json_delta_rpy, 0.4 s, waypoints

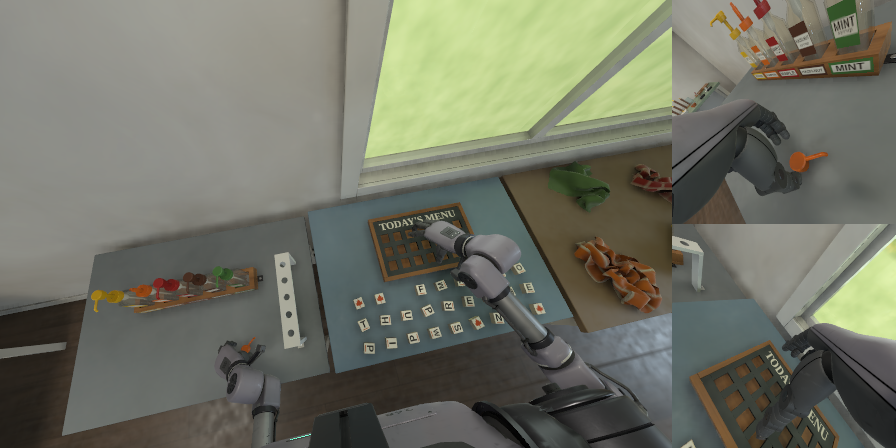R 350 -330 1013, 0 0 -100, 91 42 0, 96, tips 15 -12 123, 26 105 124, 5 106 125, -16 106 122, -40 102 103. L 160 336 815, 0 0 -100, -54 -84 0, 50, tips 15 -15 124, 23 -79 125, 5 -80 125, -11 -40 66, -27 -38 60. Base. Camera 215 -11 1710, 35 -7 -93, -20 -98 0

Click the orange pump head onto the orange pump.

{"right": {"position": {"x": 0.4, "y": 0.1, "z": -0.2}, "rotation": {"roll": 0.6, "pitch": -0.2, "yaw": 0.2}, "thumb": {"thumb_x": 0.0, "thumb_y": 0.1, "thumb_z": 0.0}, "index": {"index_x": 0.0, "index_y": -0.1, "index_z": 0.0}, "ring": {"ring_x": 0.0, "ring_y": -0.1, "ring_z": 0.0}}, "left": {"position": {"x": 0.0, "y": 0.0, "z": -4.0}, "rotation": {"roll": 0.0, "pitch": 0.0, "yaw": 0.4}, "thumb": {"thumb_x": 0.1, "thumb_y": 1.4, "thumb_z": 0.0}, "index": {"index_x": 0.1, "index_y": -0.1, "index_z": -0.2}, "middle": {"middle_x": 0.0, "middle_y": 0.6, "middle_z": 0.1}, "ring": {"ring_x": -0.3, "ring_y": -0.4, "ring_z": -1.6}, "little": {"little_x": -0.4, "little_y": -0.3, "little_z": -1.6}}, "base": {"forward": 0.2, "left": -0.4, "turn_left": 0.0}}
